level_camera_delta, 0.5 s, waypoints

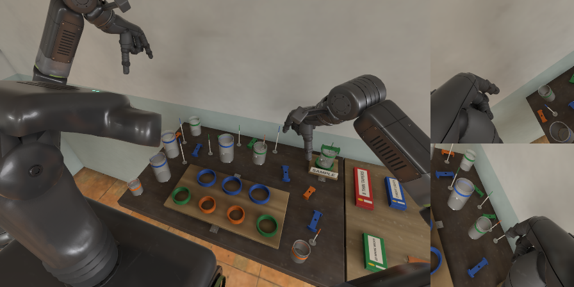R 204 416 446, 0 100 0, -29 0 96, 72, tips 15 -12 123, 15 106 124, 6 44 74, -10 40 66, -22 39 59. L -246 245 646, 0 100 0, -39 0 -92, 72, tips 15 12 123, 15 -106 124, 6 -43 74, -10 -40 67, -21 -39 60. Base. Camera 652, -4 68 74, 100 6 0

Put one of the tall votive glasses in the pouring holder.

R493511514500500500487t500510502i500490502m500500500r500500500l500500500 L503522500500500500487t500490502i500510502m500500500r500501501l500500500 B500500500
